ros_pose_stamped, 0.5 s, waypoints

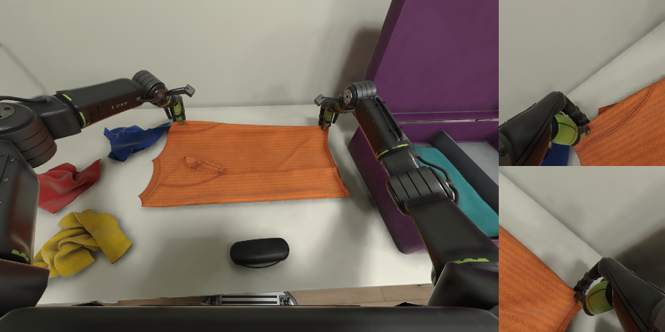R 687 -290 70, 0 -1 -100, 100 6 0, 0, tips 15 36 123, 21 48 125, 8 48 125, -13 47 122, -28 49 109. L 687 264 93, 0 -1 -100, -100 -6 0, 0, tips 15 -37 125, 21 -51 126, 5 -51 125, -12 -47 122, -27 -49 110. Base. Head 0 52. Camera 99 0 558, 61 0 -79, 0 -100 0
right_pose: {position: {x: 0.6873, y: -0.2901, z: 0.0696}, orientation: {x: 0.687, y: 0.727, z: -0.003, w: 0.002}}
right_gripper: {position: 0.0000}
right_thumb: {thumb_x: 0.0146, thumb_y: 0.0357, thumb_z: 0.1234}
right_index: {index_x: 0.0213, index_y: 0.0480, index_z: 0.1249}
right_middle: {middle_x: 0.0079, middle_y: 0.0485, middle_z: 0.1250}
right_ring: {ring_x: -0.0129, ring_y: 0.0467, ring_z: 0.1216}
right_little: {little_x: -0.0280, little_y: 0.0489, little_z: 0.1087}
left_pose: {position: {x: 0.6875, y: 0.2637, z: 0.0935}, orientation: {x: 0.727, y: -0.687, z: 0.003, w: 0.001}}
left_gripper: {position: 0.0000}
left_thumb: {thumb_x: 0.0150, thumb_y: -0.0368, thumb_z: 0.1250}
left_index: {index_x: 0.0212, index_y: -0.0510, index_z: 0.1259}
left_middle: {middle_x: 0.0052, middle_y: -0.0508, middle_z: 0.1251}
left_ring: {ring_x: -0.0124, ring_y: -0.0469, ring_z: 0.1217}
left_little: {little_x: -0.0272, little_y: -0.0494, little_z: 0.1096}
base: {forward: 0.0000, left: 0.0000, turn_left: 0.000}
head: {pan: 0.001, tilt: 0.906}

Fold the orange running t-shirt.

right_pose: {position: {x: 0.6861, y: -0.2900, z: 0.0699}, orientation: {x: 0.687, y: 0.727, z: -0.004, w: 0.001}}
right_thumb: {thumb_x: 0.0196, thumb_y: 0.0717, thumb_z: 0.1045}
right_index: {index_x: 0.0182, index_y: 0.0269, index_z: 0.1140}
right_middle: {middle_x: 0.0046, middle_y: 0.0379, middle_z: 0.1194}
right_ring: {ring_x: -0.0129, ring_y: 0.0475, ring_z: 0.1215}
right_little: {little_x: -0.0277, little_y: 0.0493, little_z: 0.1087}
left_pose: {position: {x: 0.6853, y: 0.2638, z: 0.0948}, orientation: {x: 0.727, y: -0.687, z: 0.002, w: 0.003}}
left_thumb: {thumb_x: 0.0207, thumb_y: -0.0784, thumb_z: 0.1022}
left_index: {index_x: 0.0185, index_y: -0.0267, index_z: 0.1135}
left_middle: {middle_x: 0.0050, middle_y: -0.0405, middle_z: 0.1193}
left_ring: {ring_x: -0.0124, ring_y: -0.0471, ring_z: 0.1217}
left_little: {little_x: -0.0271, little_y: -0.0498, little_z: 0.1096}
base: {forward: -0.0001, left: -0.0001, turn_left: 0.000}
head: {pan: -0.001, tilt: 0.907}
